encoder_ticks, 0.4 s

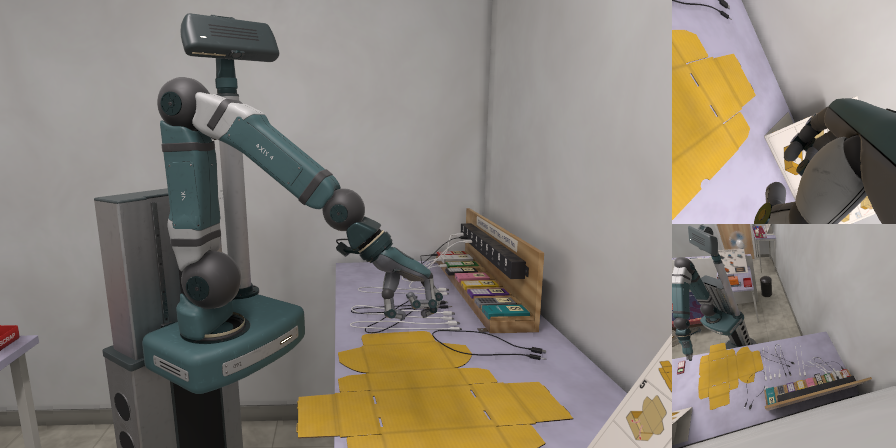R joints -23 -10 139 10 -31, 432 153 240, 26 -23 -94, 67 74 0, 16, tips 17 25 106, 17 69 108, 6 43 74. Torso joints 590. Base. Camera 799 -545 580, -60 78 -20, 79 61 -3
1787,1930,3633,2157,1690,16,17,25,106,17,69,108,6,43,74,590,0,0,2048

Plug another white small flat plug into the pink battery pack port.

1787,1930,3633,2156,1690,15,16,25,106,17,69,108,6,43,73,590,40,5,2219
